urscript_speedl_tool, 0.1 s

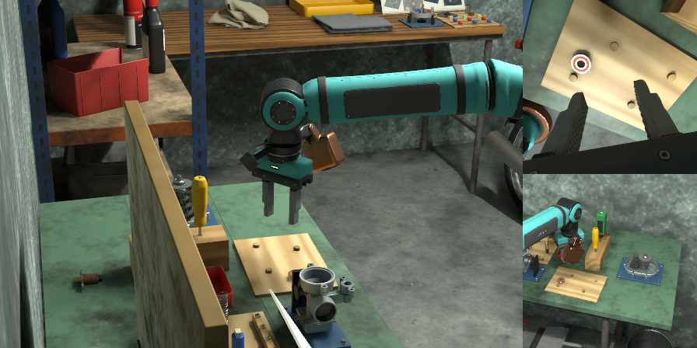R 42 737 1527, -1 100 1, -81 -1 58, 48. Base. Camera 1730, 0 39 92, 100 0 0

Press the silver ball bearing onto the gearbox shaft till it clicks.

speedl(in_tool([0.016, -0.078, 0.138, 0.00, 0.00, 0.00]), a=5)
rq_move(144)
set_base([0.000, 0.000, 0.00])
